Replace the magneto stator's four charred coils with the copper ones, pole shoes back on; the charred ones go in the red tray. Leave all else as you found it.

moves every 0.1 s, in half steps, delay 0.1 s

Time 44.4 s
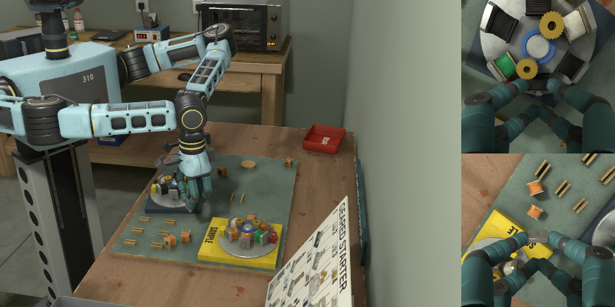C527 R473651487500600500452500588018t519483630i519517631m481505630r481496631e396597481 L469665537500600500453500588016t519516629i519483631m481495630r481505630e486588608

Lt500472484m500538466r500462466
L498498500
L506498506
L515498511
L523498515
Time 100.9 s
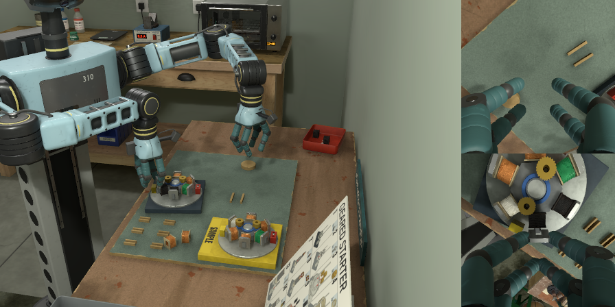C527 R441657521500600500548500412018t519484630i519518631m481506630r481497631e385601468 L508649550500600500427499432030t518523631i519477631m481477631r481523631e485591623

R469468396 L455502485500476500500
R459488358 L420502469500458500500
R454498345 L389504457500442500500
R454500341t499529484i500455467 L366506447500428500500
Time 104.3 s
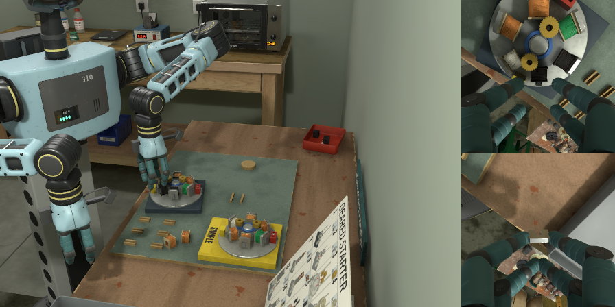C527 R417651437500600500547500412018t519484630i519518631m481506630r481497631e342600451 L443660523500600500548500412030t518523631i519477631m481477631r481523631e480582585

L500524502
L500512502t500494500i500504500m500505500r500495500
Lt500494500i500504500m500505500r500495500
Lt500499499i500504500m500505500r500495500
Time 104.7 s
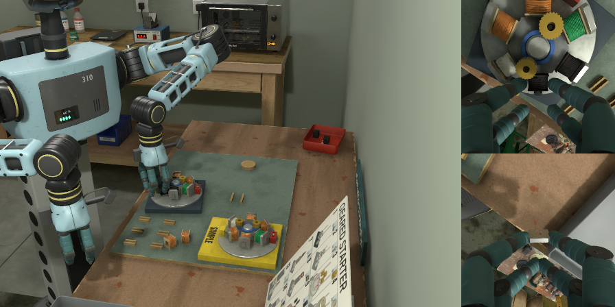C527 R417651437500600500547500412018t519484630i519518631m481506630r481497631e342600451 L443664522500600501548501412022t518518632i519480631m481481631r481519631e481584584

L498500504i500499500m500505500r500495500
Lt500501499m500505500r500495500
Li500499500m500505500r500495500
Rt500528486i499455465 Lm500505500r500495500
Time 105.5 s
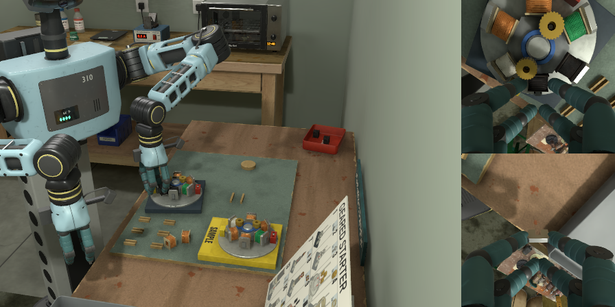C527 R417651437500600500547500412018t519483630i519517630m481506630r481497631e342600451 L443665522500600500548500412023t518519631i519480631m481492631r481508631e481584584

Lt500479490i500532484m500528481r500471480
Lt500470482i500543470m500539465r500461464
Lt500470482i500542470m500539465r500461464
Lt500471483i500543469
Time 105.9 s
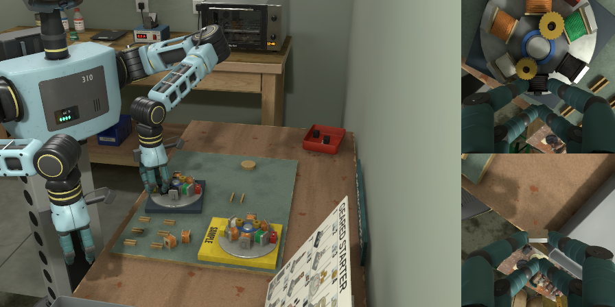C527 R417651437500600500547500412018t519483630i519517630m481506630r481497631e342600451 L443665522500600500548501412016t518516630i519483630m481495630r481505630e481584584

Lt500472484
L496498500
L488498495
L477498489
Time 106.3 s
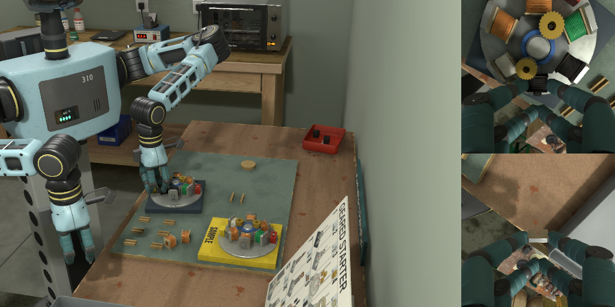C527 R417651437500600500547500412018t519483630i519517630m481506630r481497631e342600451 L443665522500600500548501412016t518515629i519483630m481495630r481504630e481584584

L469498486
L467496486
L467494486
L471480488
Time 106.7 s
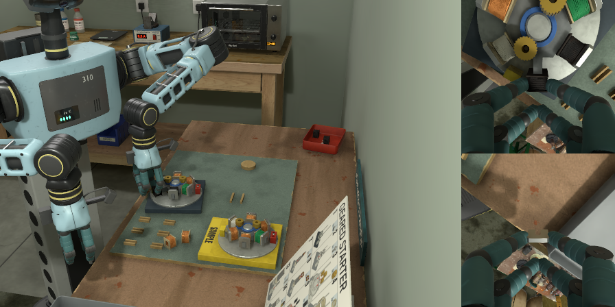C527 R417651437500600500547500412018t519483630i519517630m481506630r481497631e342600451 L439665520500600501548501412016t518515629i519483630m481495630r481504630e479584580

L475450490
L496428502498498498500
L538428526498492498500
L580444555496486496500
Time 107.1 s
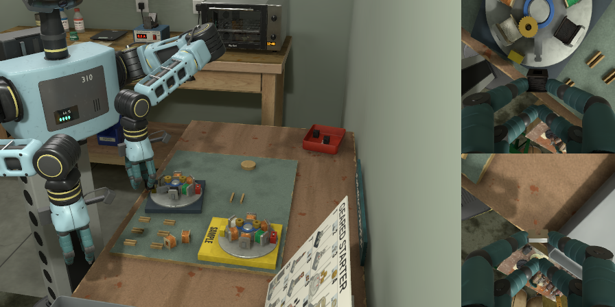C527 R417651437500600500547500412018t519483630i519517630m481506630r481497631e342600451 L436657518500600500549500413016t518515629i519483630m481495630r481504630e477581578

L613468577496482496500e536494624
Re504508500 L630486588496482494500e531504634
L636498589498480494500e523516635
L636502591498480494500e513528633
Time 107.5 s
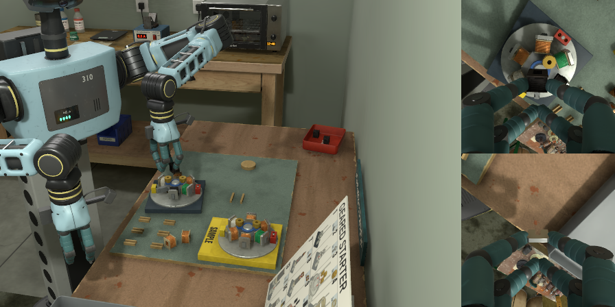C527 R417651437500600500547500412018t519483630i519517630m481506630r481497631e342600451 L457651532503600497558495419016t518515629i519483630m481495630r481504630e484580603

L636502591500480494500e504534628
L636502591500480494500e496538621
L638500591499480492500e489542607
L638502591497480492500e482542597
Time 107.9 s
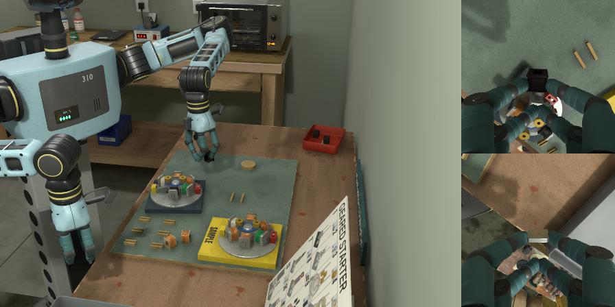C527 R417651437500600500547500412018t519483630i519517630m481506630r481497631e342601451 L478651544505600496566493425016t518515629i519483630m481495630r481504630e484584620

L638500591499480492500e479540584
L636502591499480492500e478536570
L636500591499478490500e480532555
L636502591499478490500e483528543
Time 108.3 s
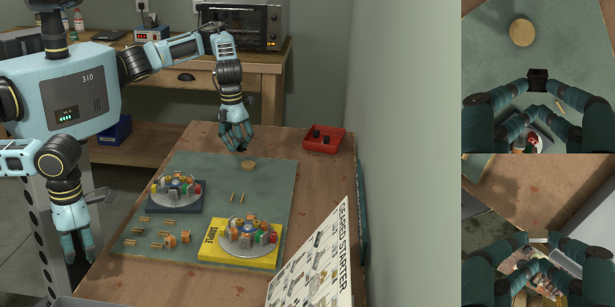C527 R417651437500600500547500412018t519483630i519517630m481506630r481497631e342601451 L501651559509599495574490434016t518515629i519483630m481495630r481504630e481592636

L638500591499478490500e486520531
L638500591499480492500
L638500591499480492500
L638502591501480492500t501473485i500543468
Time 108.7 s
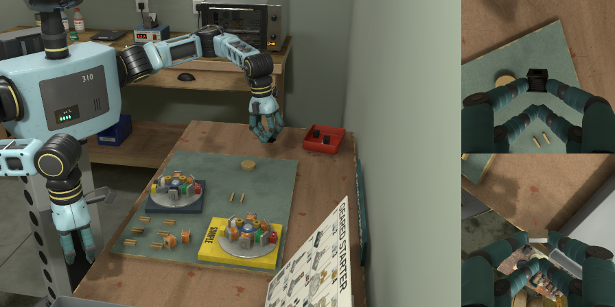C527 R417651437500600500547499412018t519483630i519517630m481506630r481497631e342601451 L528651576514599495582486445016t518515629i519483630m481495630r481504630e478596643

L638502591501480490500
L636502591501480490500
L634506589501480490500e519490459
L626518584501484490500e526490444
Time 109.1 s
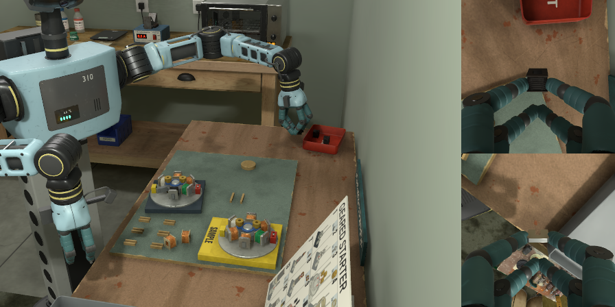C527 R418651437500600500547499412018t519483630i519517630m481506630r481497631e342601451 L549652589517598496587483453016t519515629i519483630m481495630r481504630e479596641

L609538573501488492500
L588552560502492494500
L561554542
L538542528
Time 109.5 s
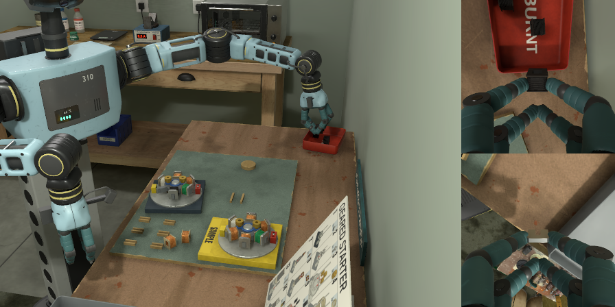C527 R418651437500600499547499412018t519483630i519517630m481506630r481497631e342601451 L568660601520598497589481460016t519515629i519483630m481495630r481504630e485597628

L517524513
hold
hold
L498498502
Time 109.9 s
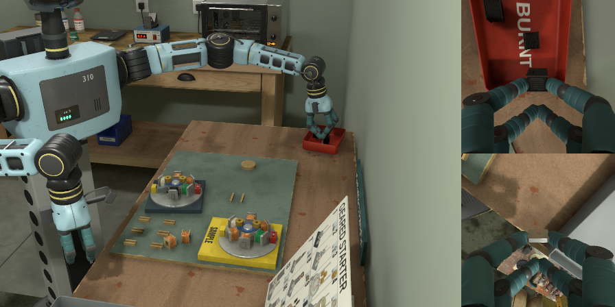C527 R418651437500600500547499412018t519483630i519517630m481506630r481497631e342601451 L570663603521598498589480460016t519515629i519483630m481495630r481504630e486599626

hold
L498498500500500498500
L496498500
hold
hold
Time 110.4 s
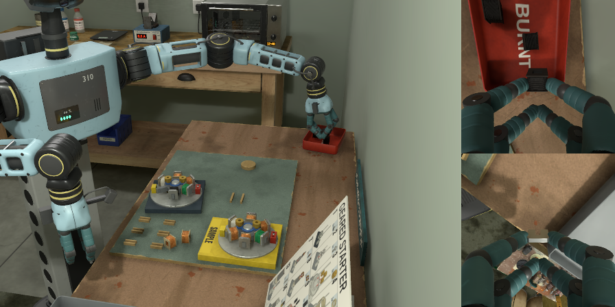C527 R418651437500600500547500412018t519483630i519517630m481506630r481497631e342601451 L571663603522598498589479460016t519515629i519483630m481495630r481504630e485599626

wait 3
L494498498
L494496498
Lt499473486i501544467
hold
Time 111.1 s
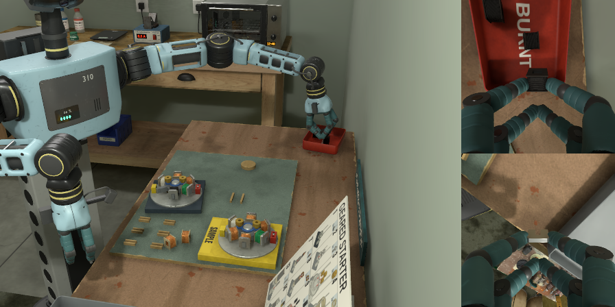C527 R418651437500600500547500412018t519483630i519517630m481506630r481497631e342601451 L570663603522598498589479460016t519515629i519483630m481495630r481504630e485599627

hold
L498514498
L498532496
L498546496
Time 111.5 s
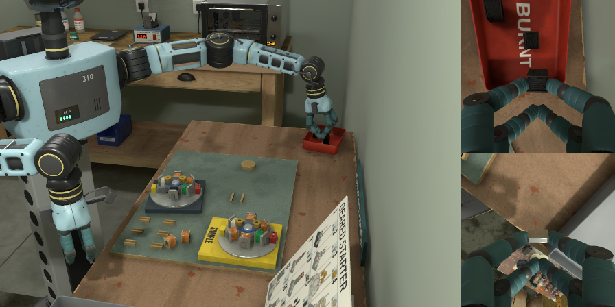C527 R418651437500600500547499412018t519483630i519517630m481506630r481497631e342601451 L570664603522598498589479460016t518515629i519483630m481495630r481504630e485600626

L498548498
L496540500
L496530500
L496516500
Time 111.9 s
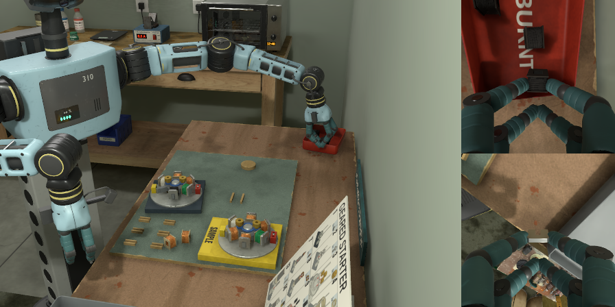C527 R418651437500600500547500412018t519483630i519517630m481506630r481497631e342601451 L571671602522598498589479460016t518515629i519483630m481495630r481504630e486602625

hold
hold
hold
Lt500485494i500526487m500523485r500477485
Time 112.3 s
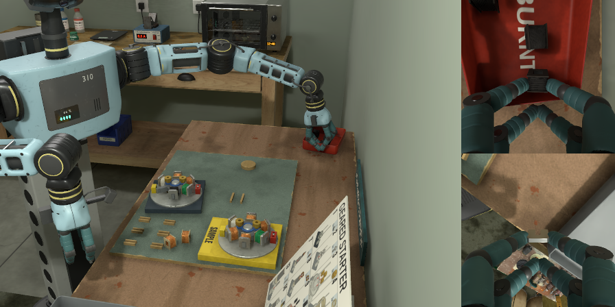C527 R417651437500600500547499412018t519483630i519517630m481506630r481497631e342601451 L570674602522598498589479460016t518515629i519483630m481495630r481504630e486603624

Lt500499500i500499500m500501500r500501500
Lt500502500i500498500m500498500r500502500
Lt500504500i500496500m500496500r500504500
Lt500508500i500493500m500487500r500512500
